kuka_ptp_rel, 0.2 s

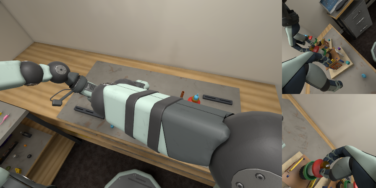R joints 141 -1 68 102 66 -10 14, 467 38 235, 0 0 -100, 100 -4 0, 18, tips 13 24 105, 20 54 105, 5 56 105, -8 36 47. L joints 164 33 5 121 -6 -38 -81, 410 182 204, 0 0 -100, -21 98 0, 51, tips 13 -8 105, 20 -71 106, 5 -71 105, -8 -34 56. Torso joints 679. Base. Camera 219 -87 675, 50 23 -83, 32 -94 -7

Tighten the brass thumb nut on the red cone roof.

R: PTP_REL {A1 0.16, A2 -2.31, A3 -0.16, A4 -2.11, A5 2.43, A6 -1.90, A7 3.80}
R: GRIP(3.5)
L: GRIP(50.0)
